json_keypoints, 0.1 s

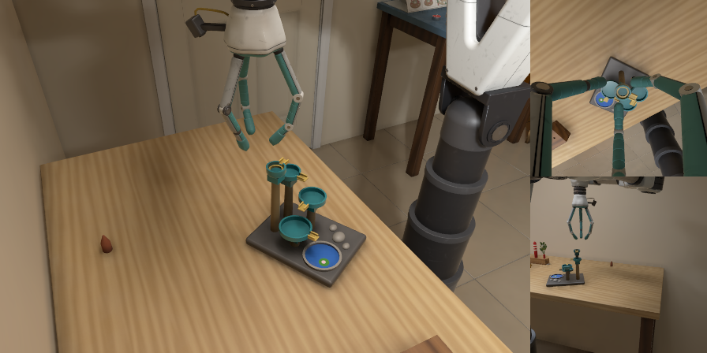R 437 10 221, 0 0 -100, -84 -55 0, 40, tips 0 -27 199, 23 13 199, -23 13 199. Base. Camera 598 574 588, -24 -76 -61, -95 30 0
{"arm": {"points": [436.5, 9.8, 341.2, 461.6, 26.5, 221.2, 411.5, -6.4, 221.2], "thumb": [0.0, -26.6, 198.8], "index": [22.6, 13.1, 198.9], "middle": [-22.8, 13.4, 199.2]}, "base": [0.0, 0.0, 0.000]}

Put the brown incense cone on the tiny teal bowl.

{"arm": {"points": [502.6, -2.4, 328.2, 529.3, 11.5, 208.2, 475.6, -15.6, 208.2], "thumb": [0.0, -26.6, 199.8], "index": [23.5, 13.0, 199.9], "middle": [-22.4, 13.2, 199.1]}, "base": [0.0, -0.2, 0.000]}
